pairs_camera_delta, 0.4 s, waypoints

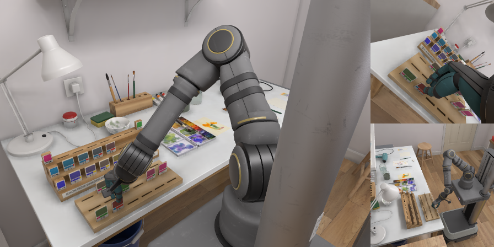R -196 209 764, -2 87 49, -66 -38 65, 10, tips 13 28 105, 18 50 106, 4 51 106. Base. Camera 634, 2 -87 -49

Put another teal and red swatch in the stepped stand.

position x=+0 y=+13 z=+8 grip=-10 thumb thumb_x=+0 thumb_y=+7 thumb_z=+0 index index_x=+0 index_y=-8 index_z=+0 middle middle_x=+0 middle_y=-8 middle_z=+0 | base forward=+0 left=+0 turn_left=+0.0
